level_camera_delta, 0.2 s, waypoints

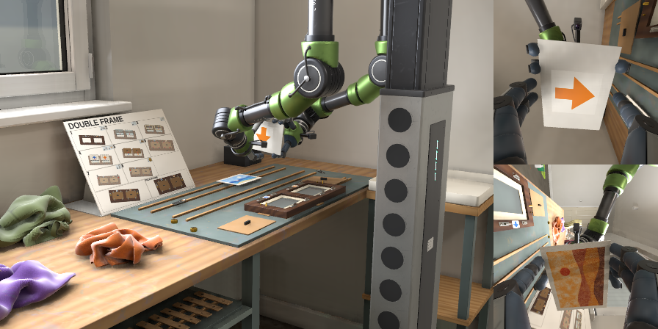R 98 318 1906, -52 -1 -86, 9 -100 -4, 95, tips 0 -56 145, 12 57 146, -12 57 146. L 52 313 1917, 53 0 85, -9 99 6, 114, tips 0 66 145, 12 -65 146, -12 -65 146. Base. Camera 508, 0 21 98, 100 0 0

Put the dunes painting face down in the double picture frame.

R500500500500500500485t500510501i500490501m500491501 L500499500500500500491t500495500i500506500m500506500 B500500500
